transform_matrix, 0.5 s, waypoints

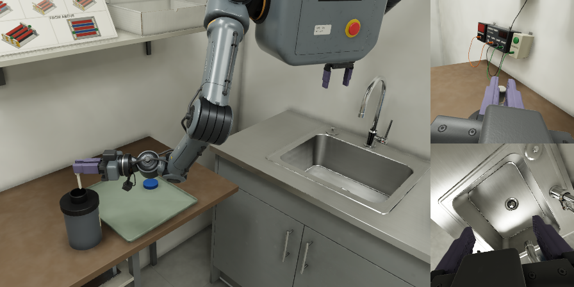R 314 -379 371, 0 0 -100, 0 -100 0, 94. L 115 670 280, 33 94 -4, 94 -33 0, 14. Base. Camera -919 668 888, 81 -34 -47, -36 -93 4
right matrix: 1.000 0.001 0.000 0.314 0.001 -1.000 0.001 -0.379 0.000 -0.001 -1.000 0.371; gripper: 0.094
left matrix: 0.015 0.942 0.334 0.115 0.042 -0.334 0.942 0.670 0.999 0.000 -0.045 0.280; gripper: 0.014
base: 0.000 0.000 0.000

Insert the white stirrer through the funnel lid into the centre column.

right matrix: 1.000 0.001 0.001 0.314 0.001 -1.000 0.001 -0.380 0.001 -0.001 -1.000 0.371
left matrix: 0.004 0.936 0.352 0.115 0.020 -0.352 0.936 0.676 1.000 0.003 -0.020 0.248; gripper: 0.009
